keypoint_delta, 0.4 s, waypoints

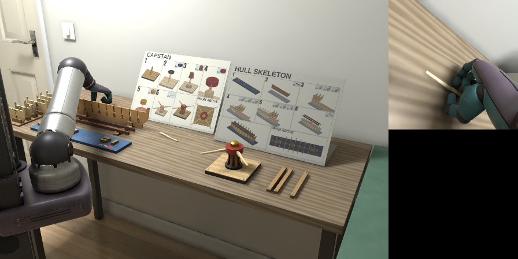R -433 643 1741, 9 99 -8, 69 0 72, 9, tips 17 30 106, 18 64 107, 6 44 74, -10 40 66, -21 39 60. Base. Camera 1439, 0 40 92, 100 1 0

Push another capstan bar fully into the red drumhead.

R499502500506500505495500494t500505500i500494500m500500500r500500499l500500500 B500500500
